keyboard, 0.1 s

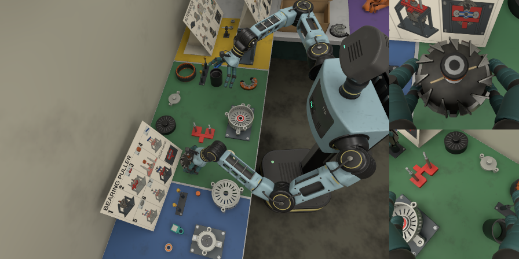R 9 962 810, -60 74 -29, -43 0 90, 112, tips 19 -80 123, 19 80 123, -19 80 122, -19 -80 122. L -149 1102 418, -57 81 14, 24 0 97, 89, tips 19 52 132, 19 -53 132, -19 -53 132, -19 51 132. Base. Camera 1198, -11 88 47, 99 12 0

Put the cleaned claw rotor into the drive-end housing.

L> r6 x15
